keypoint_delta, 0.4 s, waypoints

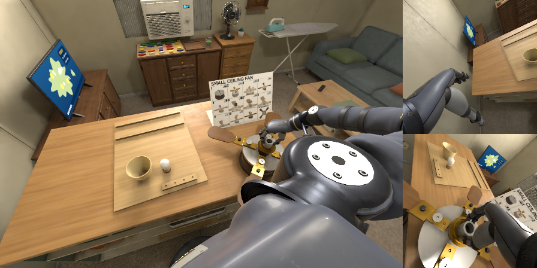R 312 574 429, 0 100 0, -91 0 42, 30, tips 14 23 124, 24 67 126, 6 68 125, -11 42 56, -22 42 51. L -465 278 -36, 0 100 0, 64 0 -77, 96, tips 15 12 123, 21 -106 124, 4 -106 125, -13 -107 122, -28 -104 102. Base. Head -40 50. Camera 762, 0 77 64, 100 0 0

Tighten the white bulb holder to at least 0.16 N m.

R501500498500500492500500514t500496500i500503500m500503500r500500500l500500500 L500500501500500500500500500 B500500500 E500500
